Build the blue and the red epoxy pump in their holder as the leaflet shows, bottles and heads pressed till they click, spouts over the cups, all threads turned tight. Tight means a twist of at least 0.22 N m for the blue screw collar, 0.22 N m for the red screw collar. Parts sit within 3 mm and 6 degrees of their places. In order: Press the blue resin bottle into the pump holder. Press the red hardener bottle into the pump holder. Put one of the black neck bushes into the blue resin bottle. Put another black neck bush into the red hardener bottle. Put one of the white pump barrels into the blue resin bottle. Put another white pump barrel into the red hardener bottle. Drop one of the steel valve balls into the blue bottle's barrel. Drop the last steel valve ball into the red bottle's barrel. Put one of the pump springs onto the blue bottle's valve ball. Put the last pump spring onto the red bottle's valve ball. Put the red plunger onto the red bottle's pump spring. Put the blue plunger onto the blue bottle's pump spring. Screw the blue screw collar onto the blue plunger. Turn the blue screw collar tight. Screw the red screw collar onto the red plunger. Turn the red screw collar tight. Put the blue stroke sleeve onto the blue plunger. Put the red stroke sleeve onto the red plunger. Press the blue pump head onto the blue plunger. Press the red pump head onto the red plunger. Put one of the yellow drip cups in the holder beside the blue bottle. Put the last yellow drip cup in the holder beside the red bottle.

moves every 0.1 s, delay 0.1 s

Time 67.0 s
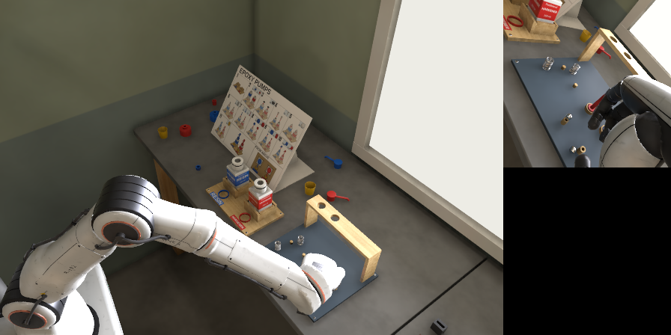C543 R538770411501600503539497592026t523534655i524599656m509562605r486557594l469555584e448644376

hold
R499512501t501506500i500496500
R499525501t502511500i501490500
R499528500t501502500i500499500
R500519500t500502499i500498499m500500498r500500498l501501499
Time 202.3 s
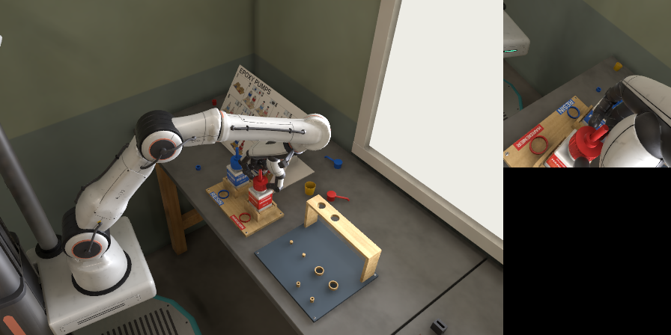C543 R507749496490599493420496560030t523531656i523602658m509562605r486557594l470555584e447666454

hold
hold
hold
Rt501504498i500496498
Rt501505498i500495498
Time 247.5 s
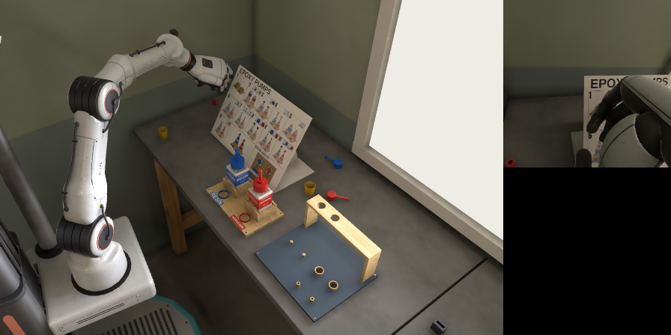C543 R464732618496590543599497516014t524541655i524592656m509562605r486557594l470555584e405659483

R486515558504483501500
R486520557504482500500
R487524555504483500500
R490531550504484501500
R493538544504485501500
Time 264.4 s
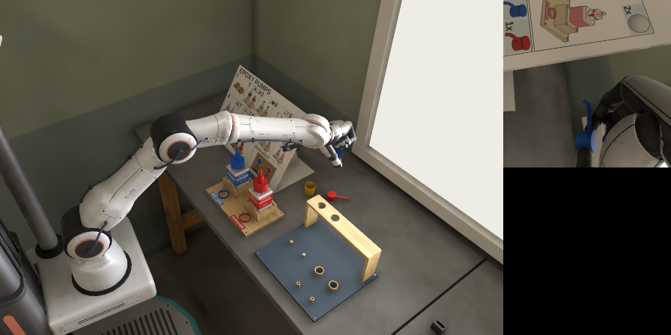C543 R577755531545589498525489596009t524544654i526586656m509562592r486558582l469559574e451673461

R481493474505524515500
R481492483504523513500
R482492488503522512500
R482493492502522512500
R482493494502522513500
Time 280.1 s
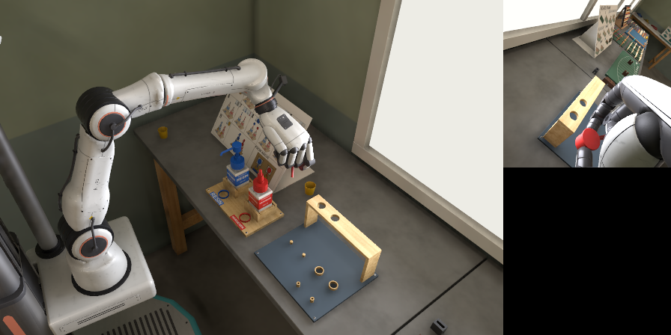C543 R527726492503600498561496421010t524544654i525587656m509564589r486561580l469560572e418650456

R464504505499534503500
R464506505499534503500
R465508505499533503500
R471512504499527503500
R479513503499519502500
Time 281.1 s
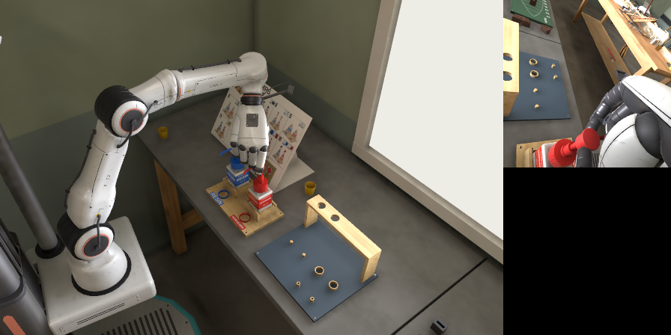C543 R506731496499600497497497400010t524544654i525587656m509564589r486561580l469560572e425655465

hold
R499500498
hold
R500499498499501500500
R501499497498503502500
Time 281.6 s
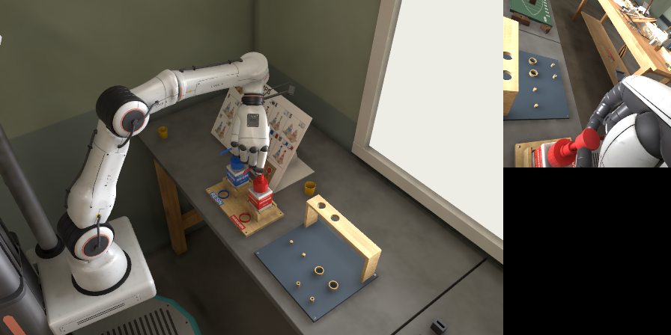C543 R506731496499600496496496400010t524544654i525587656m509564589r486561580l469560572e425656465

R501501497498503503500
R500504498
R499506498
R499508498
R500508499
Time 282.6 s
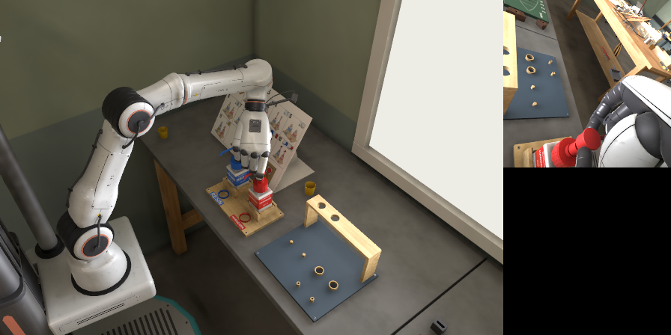C543 R507737495497600494494494400010t524544653i525586655m509564589r486561580l469560572e428658467

R499506499
R499501499
R499499499
hold
hold
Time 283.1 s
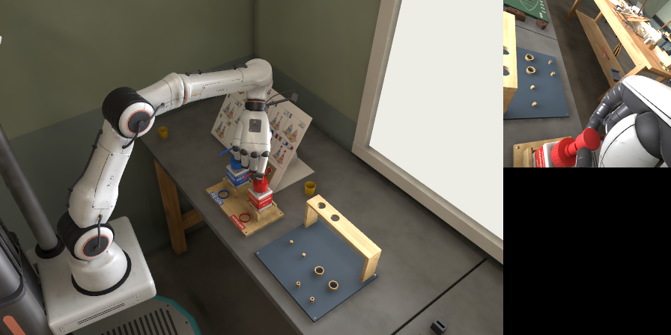C543 R507736495496600494494494400010t524544653i525586655m509564589r486561580l469560572e428658467

R499499499
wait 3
Rt501512496i502489495
Rt501505498i501495498
Rt500499500i500500501
Rt500499500i500501500
Rt500498500i500502500
Rt500498500i500502499
Rt499496501i499505500m500500501r500500501l500500501
Rt499490502i498512500m500499508r500498506l500499502
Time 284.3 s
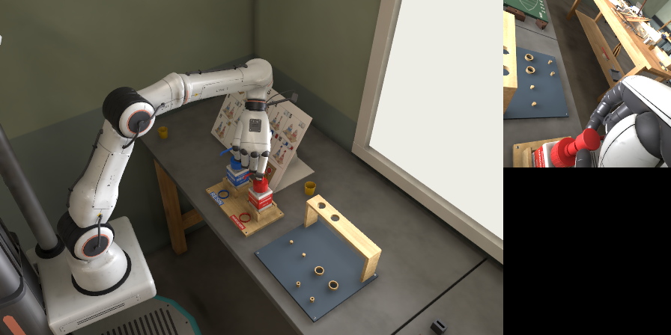C543 R507736495496600494494494400016t524540654i525590656m509564589r486561580l468560572e428658467

Rt499492501i498510500m500497510r500498505l501497507
Rt500496500i499506500m500499512r500498509l502495507
Rm500500508l501498507
Rm500501506r500499507
R500498499r500499504l500501504
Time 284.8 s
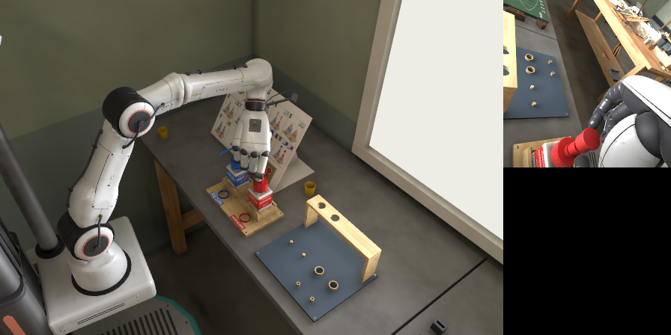C543 R507736495496600494494494400027t524533655i523600656m509562603r486558590l469556581e428658467

R500486499m500500502r500500503
R500471498500499499500r500500502
R510465497501489498500l501499501
R523468494501476496500
R532474492501468495500
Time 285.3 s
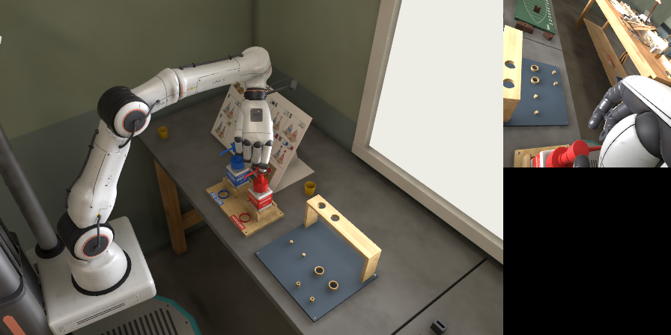C543 R512723494500600495511495401027t524533655i523600656m509562605r486557594l470555584e424655464

R534479492501465494500
R534485494503465494500
R532490496504465494500
R530497499505466494500
R527503503505467494500
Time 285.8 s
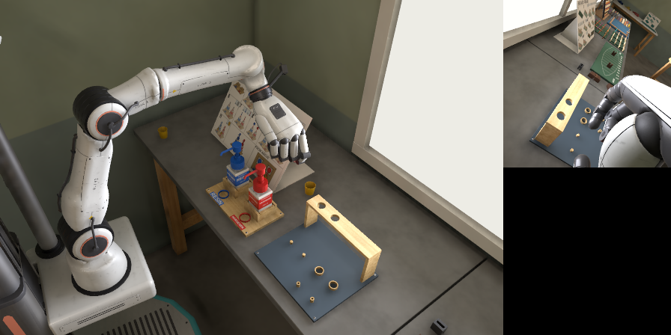C543 R531717492508600502569496428027t524533655i523600656m509562605r486557594l470555584e414648452

R525511508506467495500
R523519513506467496500
R520526517507467496500
R517531521507469497500
R514531521507472497500
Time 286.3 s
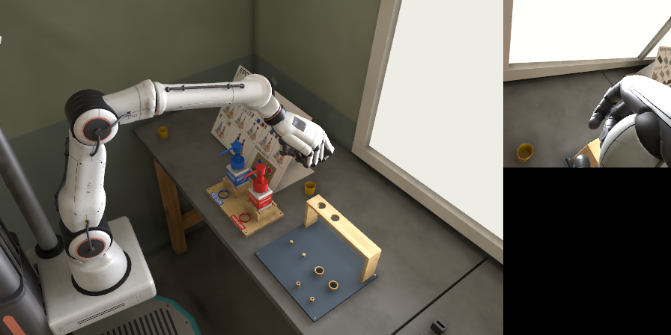C543 R543729501505599515598498482027t524533655i523600656m509562605r486557594l470555584e415648448

R512532520507475498500
R511530517506479498500
R510529516505482499500
R508527515505484499500
R507527514505486500500
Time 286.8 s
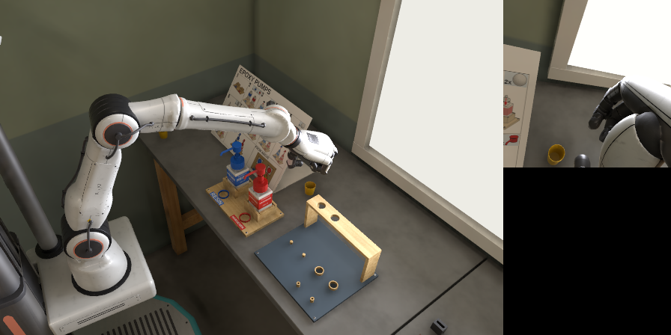C543 R548745511497597523598498521027t524533655i523600656m509562605r486557594l470555584e427652450

R507532514504486500500
R508538514504485500500
R506540511504487501500
R504538508503492500500
R501526504502497500500
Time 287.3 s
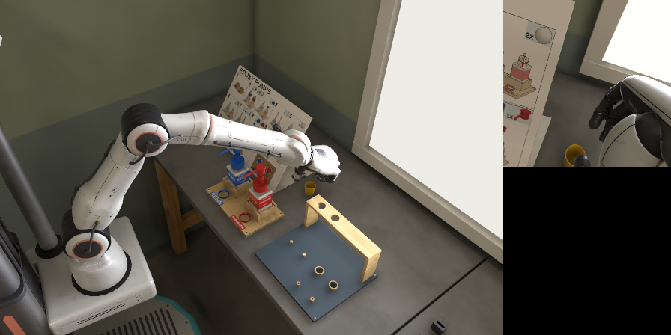C543 R551765518490596525590498544027t524533655i523600656m509562605r486557594l470555584e441661453

R499512501502499500500
hold
hold
R500500500
R499508500
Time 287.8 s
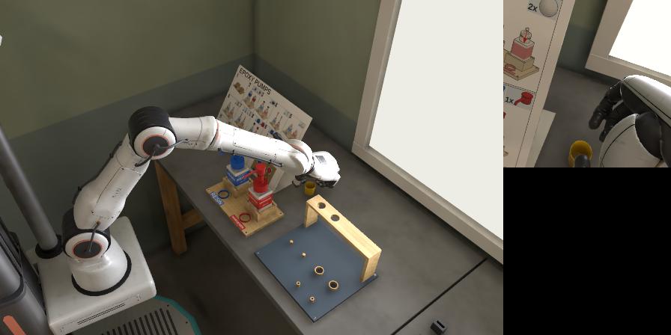C543 R551768519489596527589498545027t524533655i523600656m509562605r486557594l470555584e443663453

R499517500
R499519500
R499515500
R498513500
R499511499
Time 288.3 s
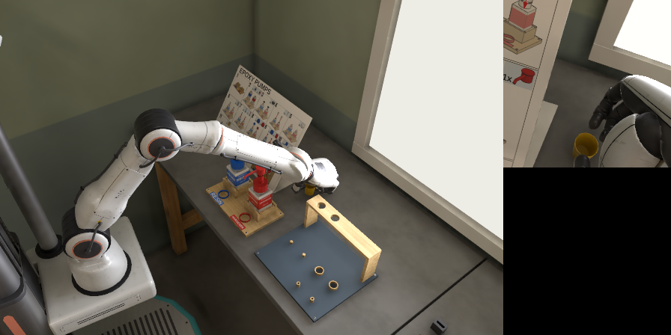C543 R551777519489596527589498545027t524533655i523600656m509562605r486557594l470555584e446665454

R499507499
hold
hold
hold
Rt500507500i500496501
hold
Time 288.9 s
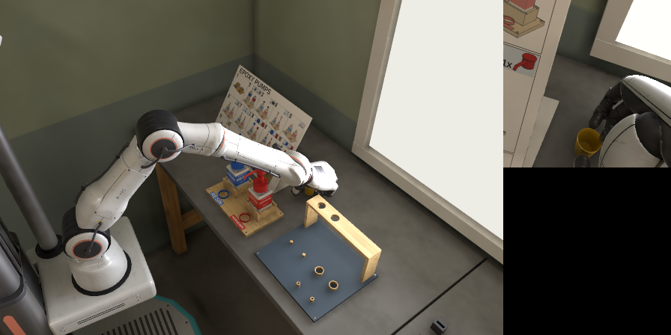C543 R551779519489596527589498545027t524533655i523600656m509562605r486557594l470555584e447666454

Ri501495500
Ri501495500
Ri501495500
Rt500496500i500499500
Rt500499499i500499499m500500499r500500499
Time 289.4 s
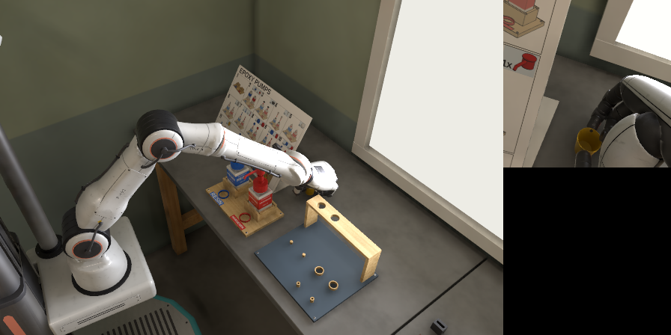C543 R551779519489596527589498545018t524539655i525593657m509562605r486557594l470555584e447666454

Rt500503498i500497498m500500496r500500496l500501497
Rt501507498i501493498m500499495l501501496
Rm500500495r500500496
R499490500m500500495r500500496l501501496
R499474500t501506499m500500496r500500496
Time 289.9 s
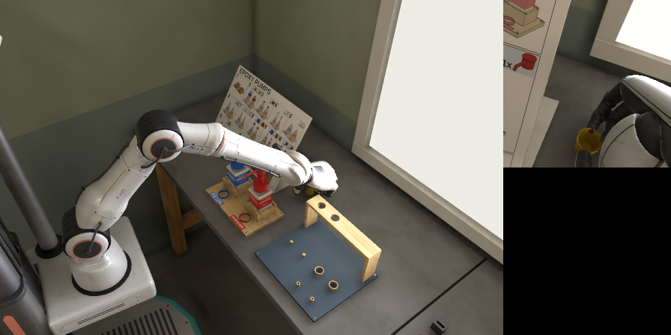C543 R551779519489596527589498545016t524540654i525591656m509562600r486557590l470556581e447666454

R498456499500501499500m500500496r500500496l501501497
R495444498500502500500i501494498m500500496r500501496l500501497
R490439497500503501500
R485438496499505500500m500500496r499501496l500501497
R478442495499508500500
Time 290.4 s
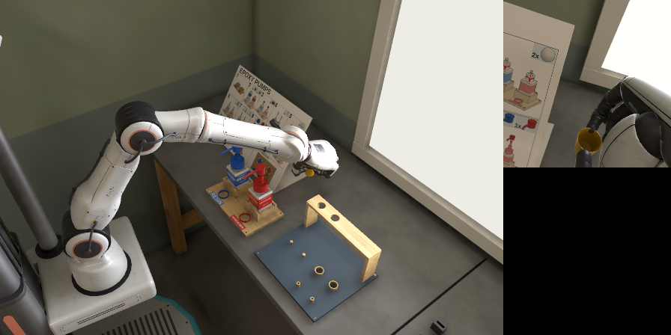C543 R548749518492596528592496540016t524540654i525591656m509562593r486558583l470558575e432655450

R470448493499511501500m500501497r499501497l500501497
R465458492499513501500
R463470491499514501500m500502498r500502498
R463482492499514501500
R464490492499514501500
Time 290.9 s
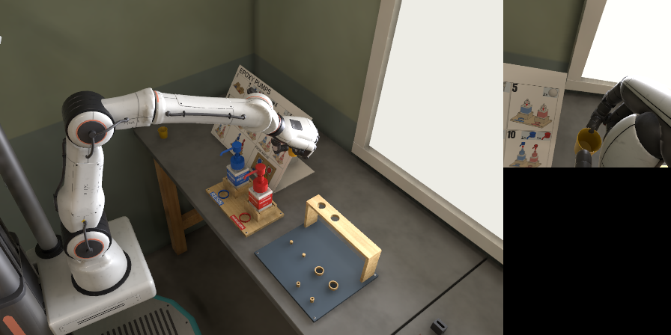C543 R530729514499596529599496515017t524540654i525591656m509564589r486560580l469559572e407645443

R466495492499513501500
R466497492499513501500
R464499492499513502500
R462500492499514502500
R459501491499516501500
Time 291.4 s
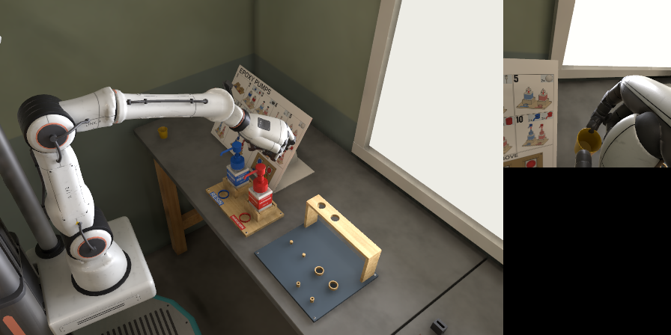C543 R514727511506595529600496492017t524540654i525591656m509564589r486560580l469559572e393643437

R455503491499518501500
R449505489499520502500
R444507488499522502500
R440509487499524502500
R439513487499525502500
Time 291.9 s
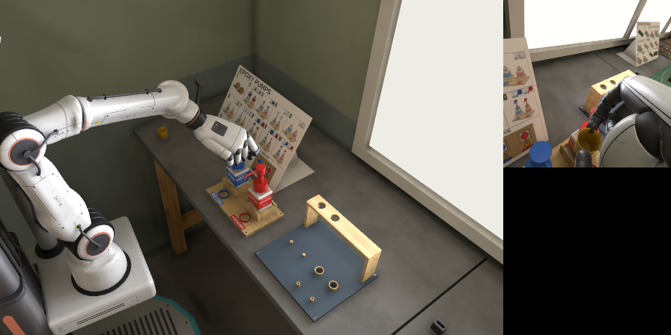C543 R484729504519595525587496451017t524540654i525591656m509564589r486560580l469559572e379645421

R445524491499524502500
R455538498498524503500
R473550506498520504500
R495556514499514503500
R511558518499509503500
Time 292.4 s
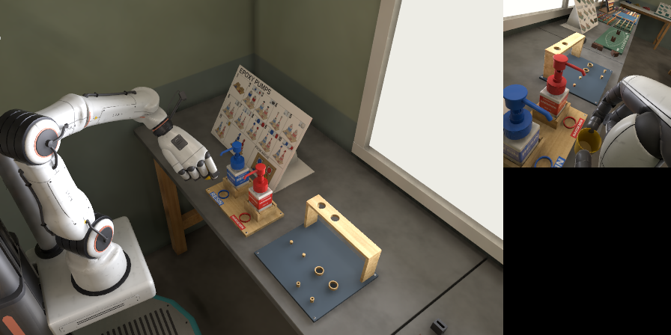C543 R466746503527595516563496422017t524540654i525591656m509564589r486560580l469559572e387644427

R521556520500505502500
R523547518500502502500
R520536514
R513522509
R505509503
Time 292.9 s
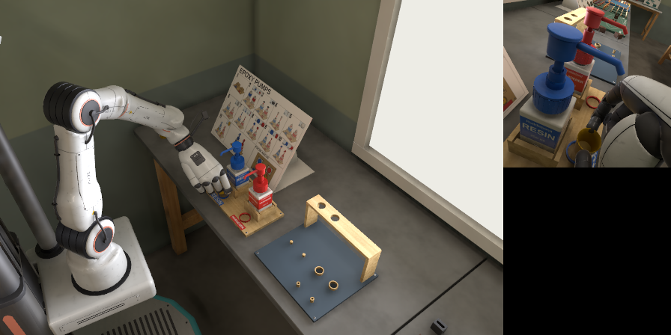C543 R476772513526596513557496418017t524540654i525591656m509564589r486560580l469559572e402647458

hold
hold
R500500499
hold
R501500499
hold
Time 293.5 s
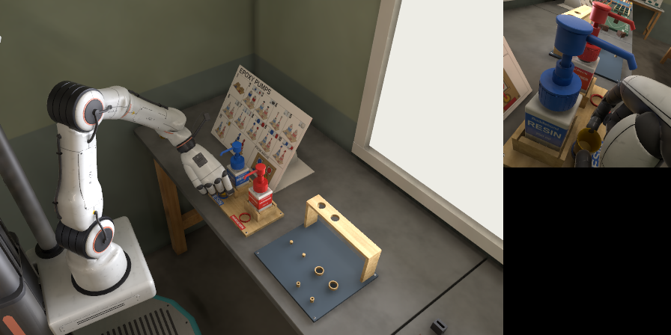C543 R477772514526596514557497418017t524540654i525591656m509564589r486560580l469559572e402647458

hold
hold
R500501498
R500502497499500500500
R500503498498500500500
R500504499
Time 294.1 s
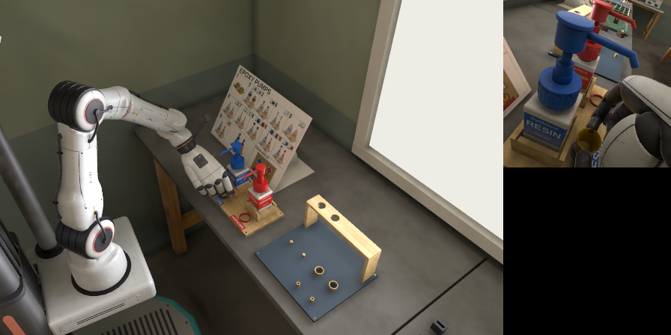C543 R477773513526596512557495418017t524540654i525591656m509564589r486560580l469559572e402647459

R500505499
R500505498
R500504499
hold
hold
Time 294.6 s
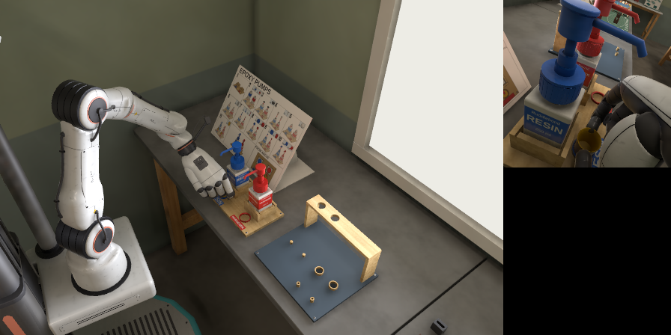C543 R477776513526596512557495418017t524540654i525591656m509564589r486560580l469559572e403648461

Rt500505499i501495498r500501499
Rt500502499i500498499
Rt500499500i500501500r500499500
Rr500499500
Rt500498500i500501500
R500500499t500498500i500502500
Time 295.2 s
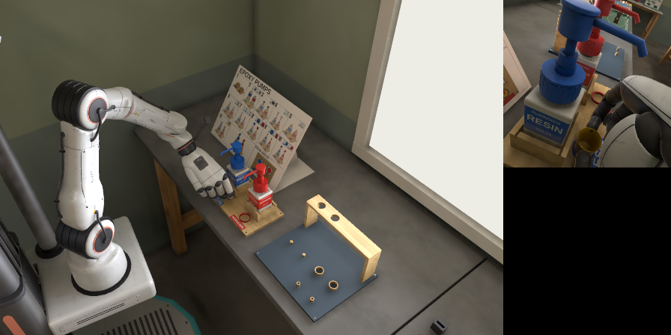C543 R477776513526596512557495418019t524539654i525593657m509564589r486560580l469559572e403648461

Rt499496501i499504500
Rt499494501i499507500m500498507r500499506l501498505
Rt499496500m500499508r500499505l500498505
Rt500498500m500499508r500498510l501498509
Rm500500509l500499506
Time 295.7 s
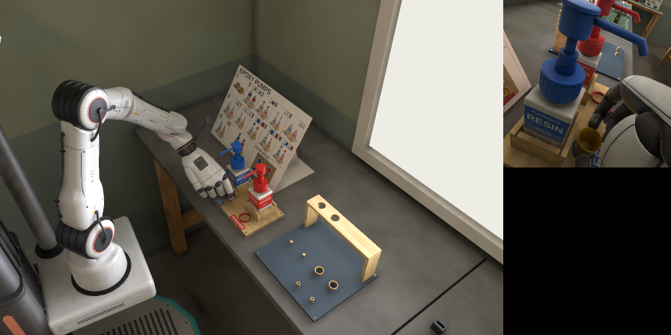C543 R477776513526596512557495418027t523533655i524600657m509563597r486558586l469557578e403648461

Rm500499508r500499506l500500504
Rl500500502
R494490495m500500503r500500503l501500502
R485479491
R474476503500495500500l501499502
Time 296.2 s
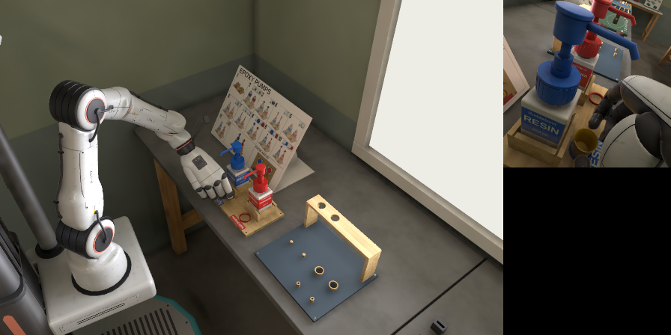C543 R475773512526596512557495418027t523533655i524601657m509562605r486557593l470556583e402647459

R465481524500488500500
R462488541500484500500
R463494549500482501500
R464498553500480501500
R464499554501480501500
